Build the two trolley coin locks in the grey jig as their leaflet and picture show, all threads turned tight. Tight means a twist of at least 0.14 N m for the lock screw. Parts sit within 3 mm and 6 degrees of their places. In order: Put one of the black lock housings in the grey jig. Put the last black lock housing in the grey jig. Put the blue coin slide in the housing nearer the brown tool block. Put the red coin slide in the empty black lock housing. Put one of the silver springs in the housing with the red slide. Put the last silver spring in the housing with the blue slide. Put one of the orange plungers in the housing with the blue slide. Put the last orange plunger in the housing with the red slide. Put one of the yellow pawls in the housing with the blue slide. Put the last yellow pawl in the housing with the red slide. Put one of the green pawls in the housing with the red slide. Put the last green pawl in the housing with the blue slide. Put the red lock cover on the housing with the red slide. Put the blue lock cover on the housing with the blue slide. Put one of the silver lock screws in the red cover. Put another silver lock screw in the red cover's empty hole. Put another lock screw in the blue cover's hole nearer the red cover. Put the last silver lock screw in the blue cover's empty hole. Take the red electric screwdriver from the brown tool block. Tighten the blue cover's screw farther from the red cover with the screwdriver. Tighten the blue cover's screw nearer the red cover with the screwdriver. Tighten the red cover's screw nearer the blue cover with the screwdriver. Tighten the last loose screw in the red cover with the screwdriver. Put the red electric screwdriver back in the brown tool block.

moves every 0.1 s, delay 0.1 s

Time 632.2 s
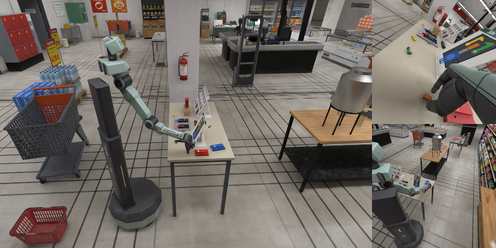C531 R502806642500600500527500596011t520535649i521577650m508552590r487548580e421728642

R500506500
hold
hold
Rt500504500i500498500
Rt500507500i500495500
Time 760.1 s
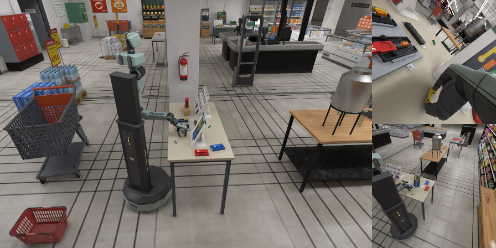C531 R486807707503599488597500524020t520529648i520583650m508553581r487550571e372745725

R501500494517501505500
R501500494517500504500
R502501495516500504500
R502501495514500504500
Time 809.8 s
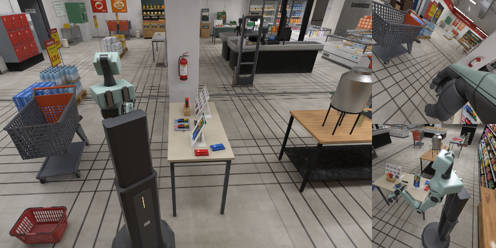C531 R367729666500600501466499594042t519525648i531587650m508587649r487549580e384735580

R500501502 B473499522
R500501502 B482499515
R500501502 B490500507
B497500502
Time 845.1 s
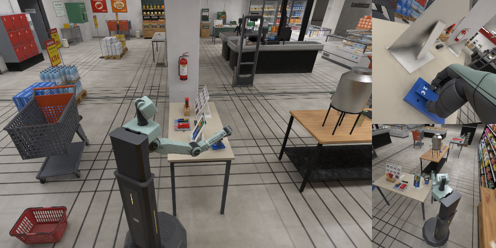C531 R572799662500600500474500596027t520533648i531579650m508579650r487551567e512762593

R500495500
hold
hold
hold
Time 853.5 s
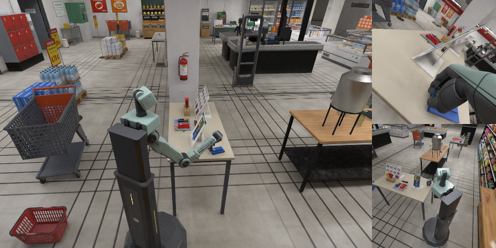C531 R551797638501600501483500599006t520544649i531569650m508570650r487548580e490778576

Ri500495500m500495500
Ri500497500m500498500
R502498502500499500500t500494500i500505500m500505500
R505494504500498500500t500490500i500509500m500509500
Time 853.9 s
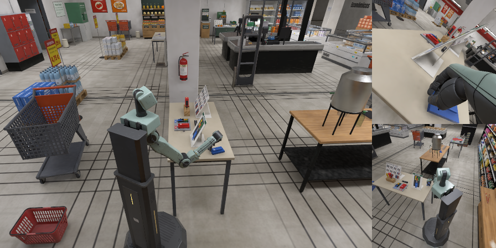C531 R551797638501600501483499598000t520547649i531566650m508567650r487548580e491777577

R511494507500497500500t500487500i500512500m500511500
R518496511500495501500t500488500i500511500m500511500
R523499514499494501500t500488500i500511500m500511500
R525499515499494500500t500489500i500511500m500511500
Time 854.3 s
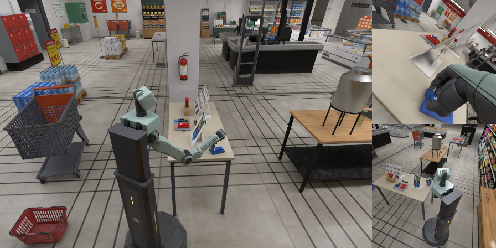C531 R557795642500600501477500597027t520533649i531579650m508580650r487548580e496772579

R524499514500495500500t500489500i500511500m500511500
R521499512501495499500t500489500i500511500m500511500
R516502510501496499500t500488500i500511500m500511500
R510505507500497499500t500488500i500511500m500511500
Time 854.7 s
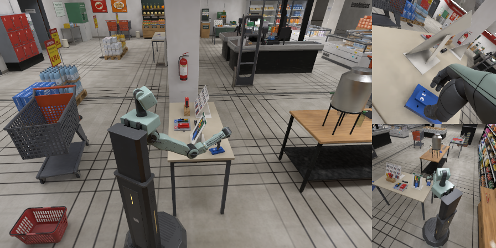C531 R567795648499600500468500595058t520518649i531595650m508596650r487548580e507758585

R506507504t500488500i500511500m500510500
R502506501t500489500i500511500m500510500
R500504499t500490500i500509500m500509500
Rt500494500
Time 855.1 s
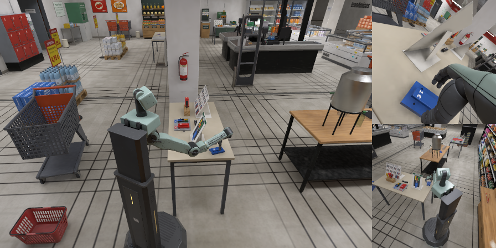C531 R569798649500600500467500594086t519503649i531609650m508609650r487548580e508757586

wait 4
R500500500
hold
hold
R500504500
R500510500
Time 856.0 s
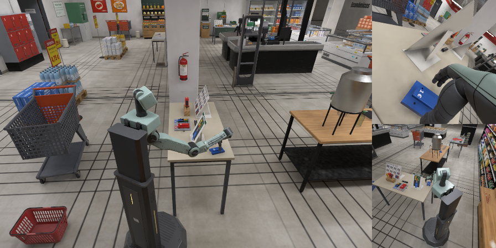C531 R569798649500600500467500594092t519500649i531611650m508611650r487548580e508757586

R499514500
R500516500
R500514500500500500500
R500511500
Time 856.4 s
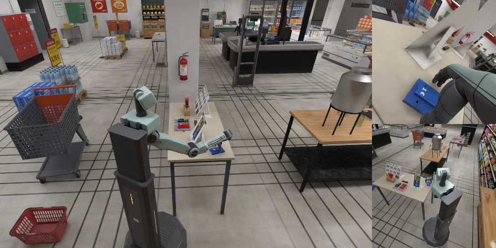C531 R569804649500600500467500594092t519500649i531611650m508611650r487548580e507758586

R500508500
R500505500
R500502500
hold
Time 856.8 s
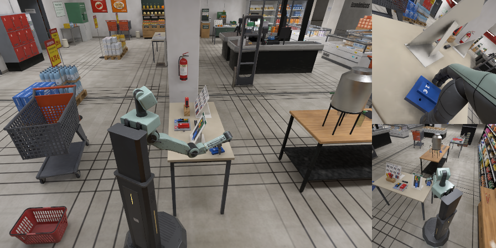C531 R569808649500600500467500594092t519500649i531611650m508611650r487548580e507759585

R500500500i500498500m500498500
Rt500504500i500495500m500495500
hold
Ri500495500m500495500
Rt500503500i500495500m500495500
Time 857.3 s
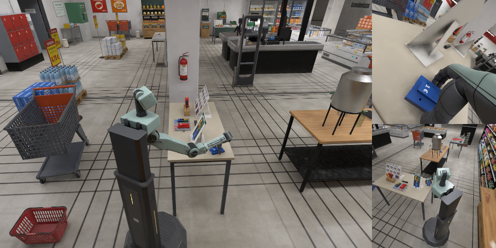C531 R569808649500600500467500594084t520504649i531607650m508607650r487548580e507759585

Rt500503500i500495500m500495500
Rt500504500i500495500m500495500
Ri500495500m500495500
Rt500499500i500495500m500495500
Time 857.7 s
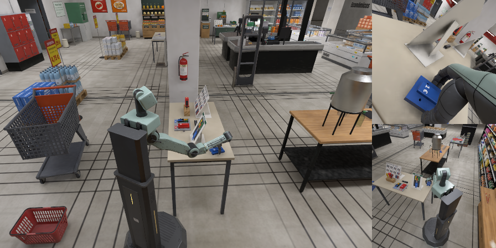C531 R569808649500600500467500594075t520507649i531601650m508601650r487548580e507759585

Rt500504500i500499500m500499500r500501499
Rt500512500i499497500m500497499r500500497
Rt501520500i499494500m500494499r500500496
Rt501519499i499492499m500492498
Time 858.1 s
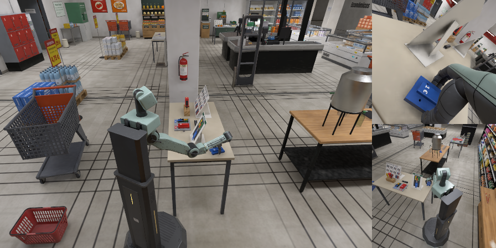C531 R569808649500600500467500594073t519508649i531600650m508600650r487548578e507759585

Rt501519499i499490499m500490498r500500496
hold
Rr500500497
Rm500491499r500501497
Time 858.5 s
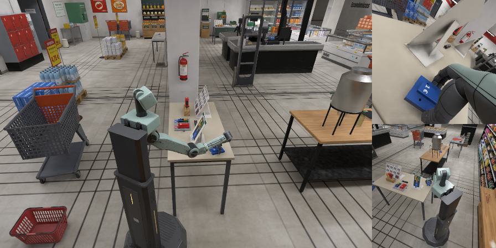C531 R569808649500600500467500594072t520508649i530599650m508600650r487548574e507759585

hold
R500499500r500501497
R500498500
R500496500r500501497
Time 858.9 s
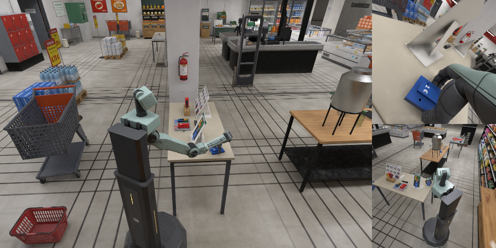C531 R569808649500600500467500594072t520509649i530599650m508600650r487549570e507759585

R499495500
R499492500
R500489500i500490500r500502499
R500487500
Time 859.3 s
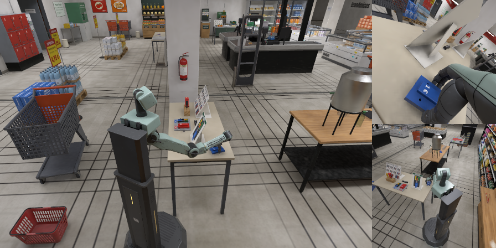C531 R569804649500600500467500594072t520509649i531599650m508600650r487551568e507758586

R500487500
R500488500
R500490500
R500495500
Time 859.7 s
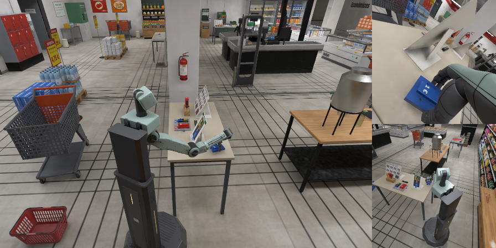C531 R569799649500600500467500594072t520509649i531599650m508600650r487552567e507758586

R500498500500500501500
hold
hold
hold
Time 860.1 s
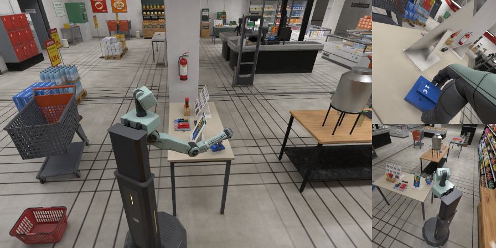C531 R569799649499600500467500594072t520509649i531599650m508600650r487552567e508757586

R497495498500501500500
R493490494500502500500
R485491488500503500500
R478494483500505500500
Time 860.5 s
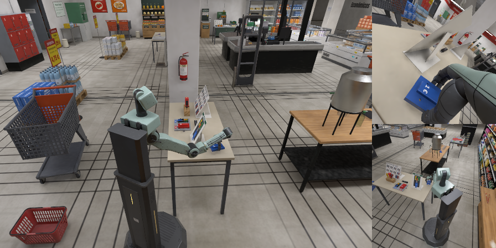C531 R566796647500600500470500595072t520509649i531599650m508600650r487552567e505762584

R472498479500506501500
R469500477499506501500
R470501476499506501500
R472500477499506501500
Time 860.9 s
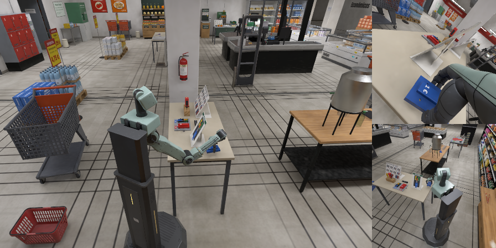C531 R554795638500600500478500598072t520509649i531599650m508600650r487552567e497772579

R475500480499505501500
R478502483500504501500
R483505487500503502500
R488506491499503502500
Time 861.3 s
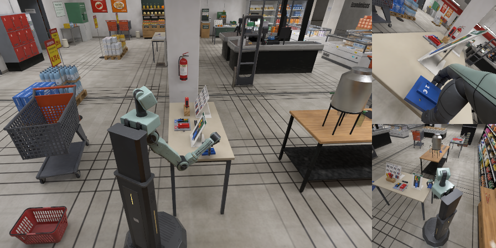C531 R543796629499600500486500599072t520509649i531599650m508600650r487552567e485783571

R493507494
R497507497500501500500
R499504499
R500501500
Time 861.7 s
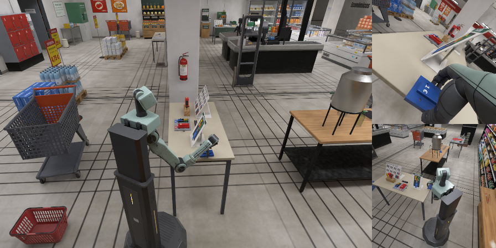C531 R541799627499600500488500599072t520509649i531599650m508600650r487552567e482784570

hold
hold
hold
R500497500
R500493500e501493500
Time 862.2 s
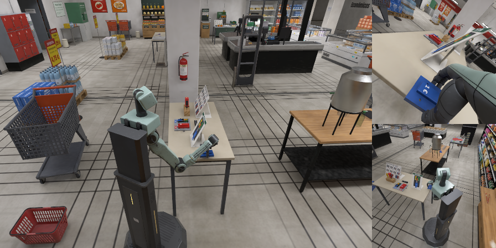C531 R541799627499600500488500599072t520509649i531599650m508600650r487552567e482785570

R500487500e500486500
R500483500e499481500
R499479500e500479500
R499475500e502478501
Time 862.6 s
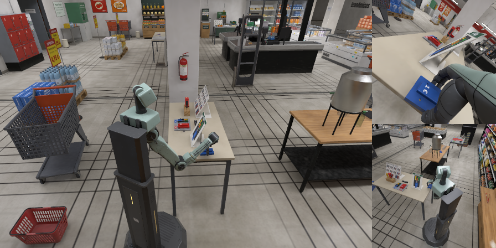C531 R541791627499600500488500599072t520509649i531599650m508600650r487552567e482777570

R500474500e503478501
R500477500e502479501
R500479500e501480500
R500480500e501480500
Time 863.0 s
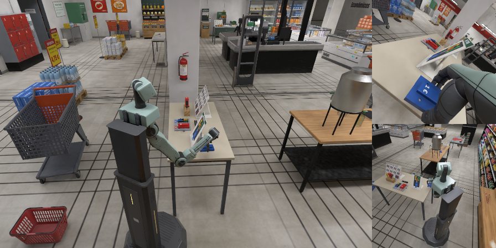C531 R541780627499600500488500599072t520509649i531599650m508600650r487552567e483768570

R500481500e500480500
R500480500e500479500
R500479500e500479500
R500480500e500479500
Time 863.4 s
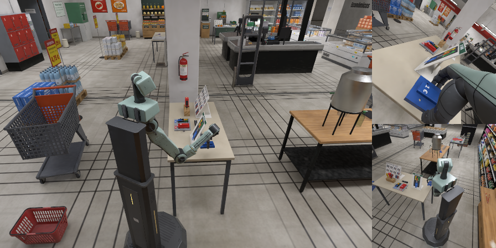C531 R541773627499600500488500599072t520509649i531599650m508600650r487552567e483761570

R500480500e500479500
R500479500e500479500
R500479500e500479500
R499478500e501479500
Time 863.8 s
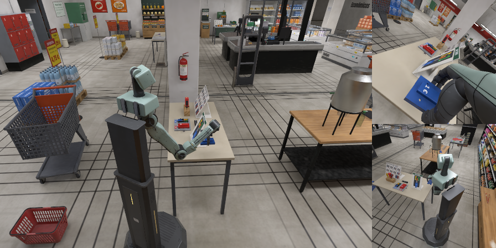C531 R541763627499600500488500599072t520509649i531599650m508600650r487552567e483752570

R499479500e500479500
R500478500e501479500
R500479500e501479500
R500480500e500479500
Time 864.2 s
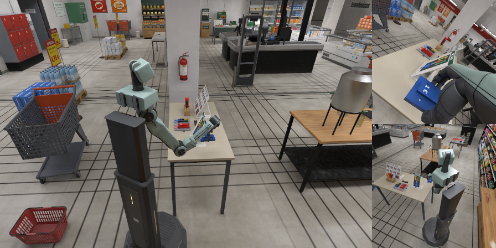C531 R541754627499600500488500599072t520509649i531599650m508600650r487552567e483742570

R500481500e500479500
R500483500e499480500
R500487500e498483499
R499492500e499490500
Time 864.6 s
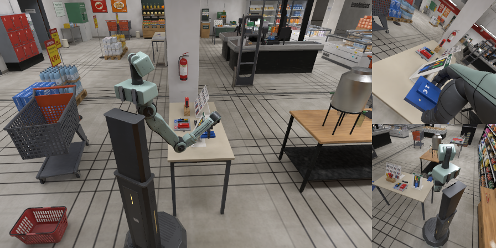C531 R541746627499600500488500599072t520509649i531599650m508600650r487552567e483733570

hold
hold
hold
hold
R500499499
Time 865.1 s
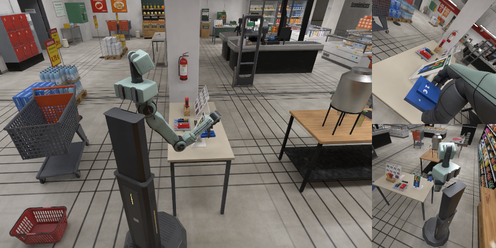C531 R541745627499600500488500599072t520509649i531599650m508600650r487552567e482731570

B500500503
B500500508
B500500514
B500500518
